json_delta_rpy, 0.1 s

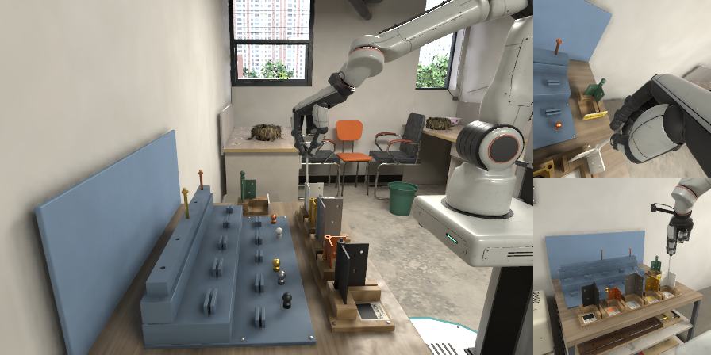R 521 -109 171, 5 -3 -100, 71 -70 6, 2, tips 21 53 175, 34 77 178, 8 76 177, -14 61 79, -31 59 72. Base. Camera 675 801 359, -3 -96 -29, -100 4 0

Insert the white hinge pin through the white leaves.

{"arm": {"position": {"x": 0.2, "y": -0.3, "z": -4.8}, "grip": 0.00}}
